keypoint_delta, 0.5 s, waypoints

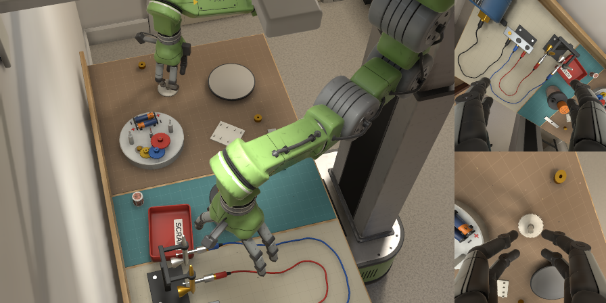R -130 1289 1100, 0 100 0, 26 0 97, 37, tips 19 -27 146, 18 26 147, -18 26 147, -18 -27 147. L 28 1076 521, 0 100 0, -78 0 62, 126, tips 18 74 147, 18 -74 147, -18 -74 147, -18 74 147. Base. Camera 1347, 1 83 56, 100 -1 0

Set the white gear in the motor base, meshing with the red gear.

R502525501496500488504500514t500493500i500507500m500507500r500493500 L501500500 B500500500
